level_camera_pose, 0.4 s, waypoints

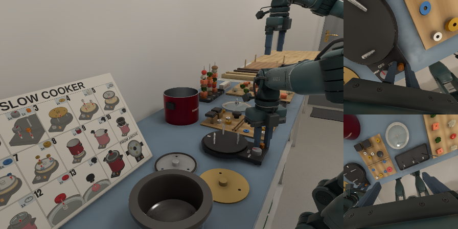R 404 112 896, 0 100 0, 70 0 71, 110. L 273 364 604, 0 100 -1, 98 0 18, 23. Base. Camera 399, -2 38 92, 100 4 0
R601528474500600500570500571110 L568591401500600499598500518023 B500500500

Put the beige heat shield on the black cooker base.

L565585398501600500598499518023
